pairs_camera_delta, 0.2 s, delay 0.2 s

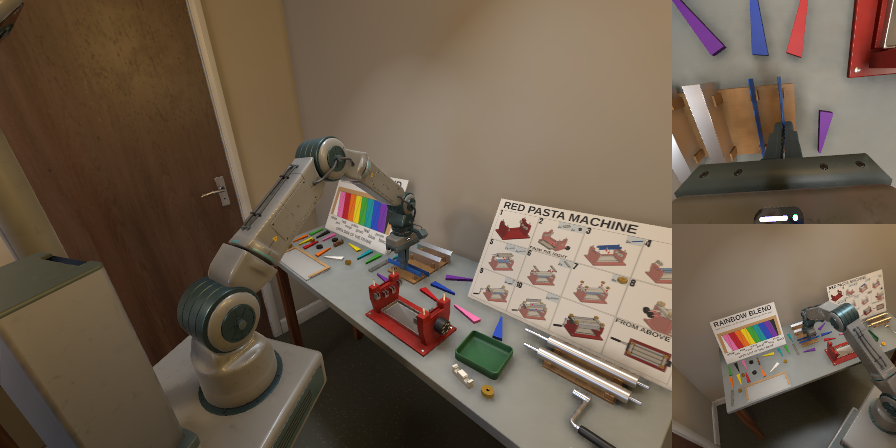R 230 139 1031, 12 92 38, -80 32 -51, 3. Base. Camera 1371, -13 -92 -38

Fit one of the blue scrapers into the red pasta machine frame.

position x=-11 y=-30 z=-62 grip=-3 | base forward=+0 left=+0 turn_left=+0.0
